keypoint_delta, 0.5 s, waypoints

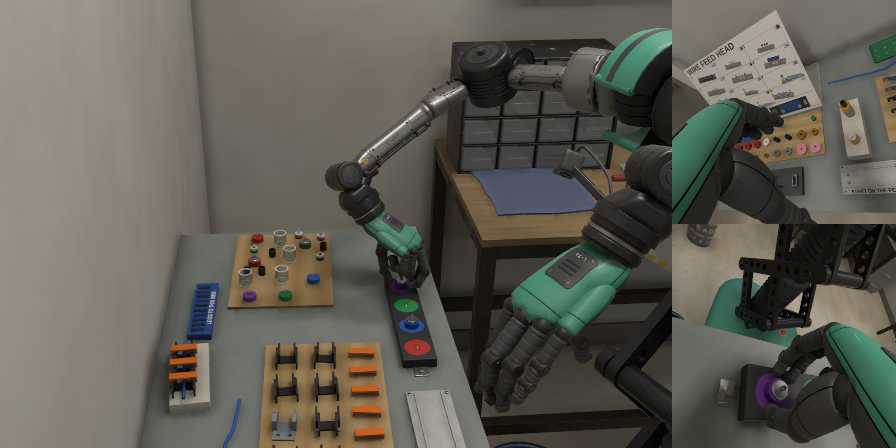R 115 792 1291, 0 100 -1, 95 0 -33, 29, tips 15 25 124, 24 69 125, 6 68 125, -10 40 65, -21 39 59. L 194 506 655, 0 100 0, 90 0 44, 96, tips 15 12 123, 21 -106 124, 4 -106 125, -13 -107 122, -28 -104 102. Base. Camera 827, 0 47 89, 100 0 0

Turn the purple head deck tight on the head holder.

R500501499508500449493501554t500500500i500500500m500500500r500500500l500500501 L500500500 B500500500
